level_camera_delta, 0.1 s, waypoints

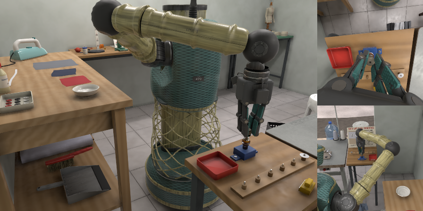R 258 324 618, 0 100 0, 99 0 11, 18. Base. Camera 420, 0 38 93, 100 1 0

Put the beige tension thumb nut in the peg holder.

R500499500500426500492 B501500500
